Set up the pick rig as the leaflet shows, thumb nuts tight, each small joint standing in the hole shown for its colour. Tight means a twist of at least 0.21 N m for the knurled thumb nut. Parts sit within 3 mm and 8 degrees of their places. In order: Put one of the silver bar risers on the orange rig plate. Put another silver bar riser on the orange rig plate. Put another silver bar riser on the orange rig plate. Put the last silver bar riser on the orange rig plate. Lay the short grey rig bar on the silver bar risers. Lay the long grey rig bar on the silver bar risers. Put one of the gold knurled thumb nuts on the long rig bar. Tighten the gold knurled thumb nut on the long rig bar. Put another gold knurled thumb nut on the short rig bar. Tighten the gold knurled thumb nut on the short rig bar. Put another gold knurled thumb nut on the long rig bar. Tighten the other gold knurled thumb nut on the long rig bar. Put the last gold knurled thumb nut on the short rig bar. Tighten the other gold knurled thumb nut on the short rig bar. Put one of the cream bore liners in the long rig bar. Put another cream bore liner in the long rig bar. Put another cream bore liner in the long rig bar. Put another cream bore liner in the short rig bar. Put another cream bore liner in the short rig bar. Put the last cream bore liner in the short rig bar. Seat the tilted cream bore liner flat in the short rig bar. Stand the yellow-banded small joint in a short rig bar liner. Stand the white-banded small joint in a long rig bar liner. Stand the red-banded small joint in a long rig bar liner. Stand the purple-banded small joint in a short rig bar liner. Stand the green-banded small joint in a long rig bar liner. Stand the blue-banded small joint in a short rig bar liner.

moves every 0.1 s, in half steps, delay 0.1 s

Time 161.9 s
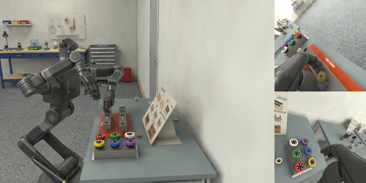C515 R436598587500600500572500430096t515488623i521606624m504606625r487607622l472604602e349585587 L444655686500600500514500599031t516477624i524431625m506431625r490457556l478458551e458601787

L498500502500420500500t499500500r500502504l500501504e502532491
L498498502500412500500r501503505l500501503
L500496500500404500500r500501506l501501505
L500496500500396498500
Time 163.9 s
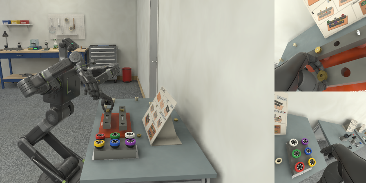C515 R436598587500600500572500430096t515488623i521606624m504606625r487607622l472604602e350585587 L444655686500600500404500472023t516472624i523433625m506434625r490460565l479461558e453591746

L498498500500616500500r500500497l501500498e519482598
L498498500498616500500i499507498m500508497r500500497l501499498
L496496501498616500500t501485496r500500497l501499498e510500612
L496498501498610500500r500500497l500500498
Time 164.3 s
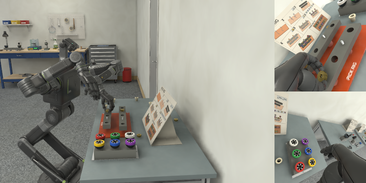C515 R436598587500600500572500430096t515488623i521606624m504606625r487607622l472604602e349585587 L444655686500600500420500560022t515472624i523435625m506435625r490460561l479460555e457588772

L496498501500602500500e497498578
L496498501500594502500t502485496r500499497l500500498
L496498501498582502500
L496498503498574500500
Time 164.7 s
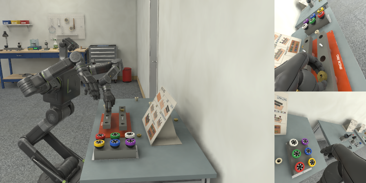C515 R436598587500600500572500430096t515488623i521606624m504606625r487607622l472604602e349585587 L444655686500600501469499595022t515472624i523435625m506435625r490459558l479460553e457587782

L496496503498572500500r499499499l500499499
L498498500498572500500e507544505
L496496501498570500500e511582496
L496496501498572500500m500506498r500499499l500499499e510600488
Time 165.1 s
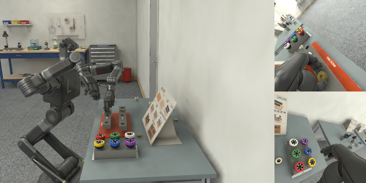C515 R436599587500600500572500430096t515488623i521606624m504606625r487607622l472604602e349586587 L444655686500600500524500597022t516473624i523435625m506436625r490458557l478459552e458596786

L496498501500584500500e507594462
L496498501500600500500
L496498501500594500500
L496496501500576500500t500485496i499505499r500499500
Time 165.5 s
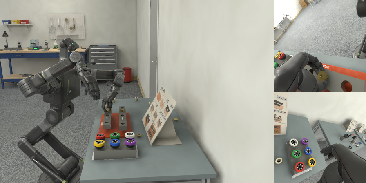C515 R436598587500600500572500430096t515488623i521606624m504606625r487607622l472604602e349586587 L444655686500600500572500569022t516473624i523435625m506436625r490458556l478458551e459609779

Lt499493498i500502499m500502499
L495498503502500500500t499500500i500499500m500499500r500501500
L496498503502454500500t499501500m500498500r500501500e501490535
L498498502502414500500t500501500i500498500m500497500
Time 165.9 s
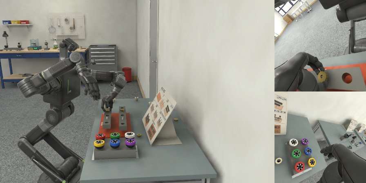C515 R436598587500600500572500430096t515488623i521606624m504606625r487607622l472604602e349585587 L444655686500600500579500561026t516476625i523435625m506435625r490458556l478458551e459610775

L499498504500400500500t500501499i500497500m500497500e498460570
L497498505498406500500t501501500i500497500m500497500e495446558
L498498502500416500500i500499500
L498498502500420500500i500499500m500497500r500501502l500501501
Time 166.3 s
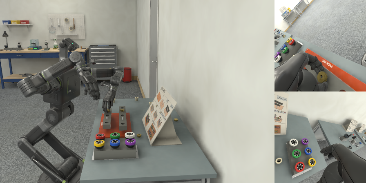C515 R436598587500600500572500430096t515488623i521606624m504606625r487607622l472604602e349585587 L444655686499600500531500595030t516477624i523432625m506432625r490458556l478458551e458603785

L498498502500422500500t499500500r500503503l501503503e499486504
L498498502500420500500i500498501r500501506l501502505
L498500502500416500500
L498496502500410498500m501499500r500500504l500500502
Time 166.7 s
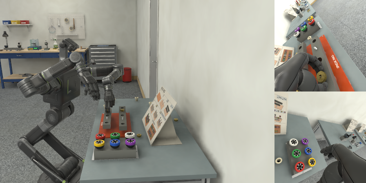C515 R436599587500600500572500430096t515488623i521606624m504606625r487607622l472604602e349586587 L444655686499600501476499597032t515477624i523430625m506430625r490460561l479461555e458599787

L498496500500402498500r500500502l500499503
L498496500500392498500r500500502l500500504
L500498500500386500500r500500502l500500503
L500498502500382500500r500500502e492506385
